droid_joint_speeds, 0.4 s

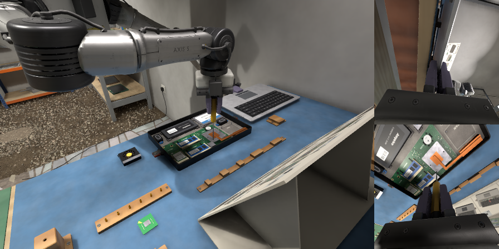R joints 83 33 -92 87 84 -84 -51, 582 -167 136, 0 0 -100, 97 26 0, 16. L joints 53 43 -94 70 -120 -36 100, 639 231 12, 75 -66 0, 0 0 100, 5. Torso joints 294. Base. Camera 659 -672 406, -26 80 -54, 96 26 -7

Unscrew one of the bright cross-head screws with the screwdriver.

[0.03, 0.02, -0.05, 0.03, 0.02, 0.04, -2.22, 1.00, 0.00, 0.00, 0.00, -0.01, 0.00, -0.01, 0.00, 1.00, 0.002, 0.000, 0.000, 0.000]
